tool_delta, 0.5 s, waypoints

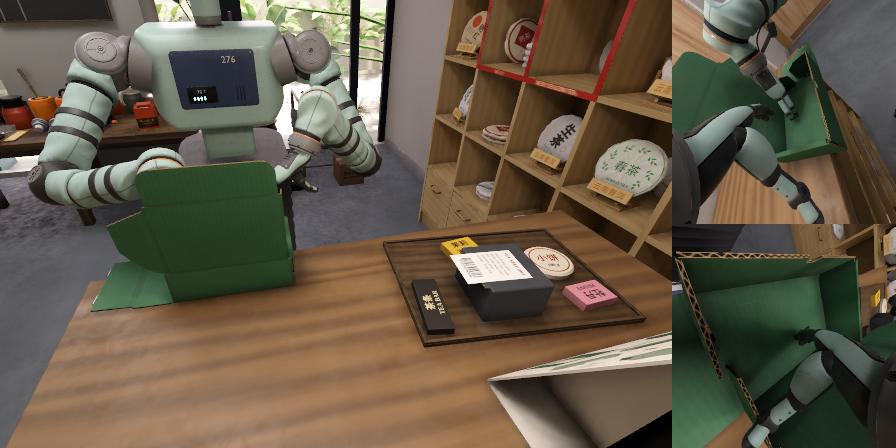R -261 446 497, -21 85 -48, 85 40 34, 81, tips 15 -31 88, 17 110 89, 4 111 90. L -99 359 612, 11 99 -7, 76 -4 64, 81, tips 13 31 89, 18 -111 90, 4 -111 90. Base. Camera 1336, 0 55 83, 100 0 0

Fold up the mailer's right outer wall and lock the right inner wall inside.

R503503512503500498500t501506504i510501500 L491488511478489534500t500500500i500500499m499500500 B500500500
